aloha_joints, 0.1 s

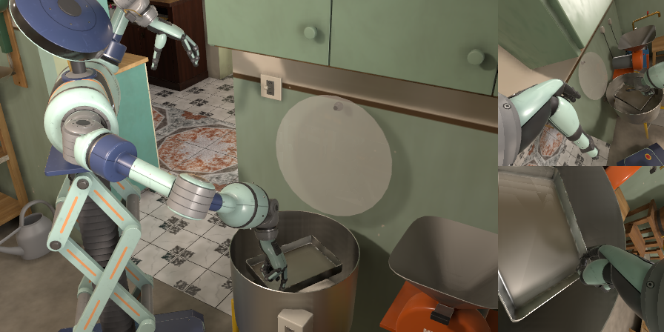R joints 81 47 -116 89 68 -74 91, 489 -343 798, -49 6 -87, 62 -69 -39, 0, tips 33 78 94, 29 108 122, 5 40 64, -10 37 59. L joints 149 19 -84 113 -67 94 -84, 314 -20 1356, 0 0 -100, -100 0 0, 96, tips 15 12 123, 21 -106 124, 4 -106 125, -13 -107 122. Torso joints 454. Camera 268 -1502 1858, 14 85 -50, 98 -18 -3
[2.592, 0.326, -1.469, 1.975, -1.169, 1.633, -1.461, 1.00, 0.015, 0.012, 0.123, 0.021, -0.106, 0.124, 0.004, -0.106, 0.125, -0.013, -0.107, 0.122, 1.413, 0.818, -2.022, 1.555, 1.186, -1.294, 1.584, 0.00, 0.033, 0.078, 0.094, 0.029, 0.108, 0.122, 0.005, 0.040, 0.064, -0.010, 0.037, 0.059, 0.454]

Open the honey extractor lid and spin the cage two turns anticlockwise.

[2.591, 0.327, -1.469, 1.979, -1.170, 1.631, -1.460, 1.00, 0.015, 0.012, 0.123, 0.021, -0.106, 0.124, 0.004, -0.106, 0.125, -0.013, -0.107, 0.122, 1.403, 0.733, -2.022, 1.347, 1.154, -1.206, 1.523, 0.00, 0.033, 0.078, 0.094, 0.028, 0.108, 0.122, 0.005, 0.039, 0.064, -0.010, 0.037, 0.058, 0.455]
